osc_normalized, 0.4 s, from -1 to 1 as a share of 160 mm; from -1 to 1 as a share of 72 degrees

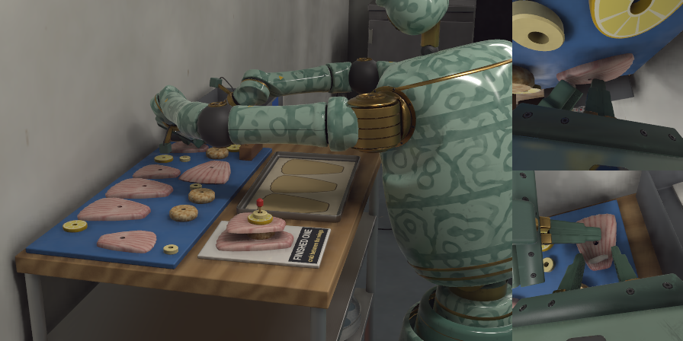R 736 125 40, 63 32 -71, 46 -89 0, 44. L 772 146 39, 44 -63 -64, 90 28 33, 0. Base. Camera -657 1432 601, 64 -70 -32, -74 -67 -1

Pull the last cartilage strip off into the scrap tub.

[0.002, 0.004, 0.000, 0.001, 0.002, 0.000, 0.28, 0.000, 0.000, 0.000, 0.000, 0.000, 0.000, 1.00, 0.000, 0.000, 0.000]
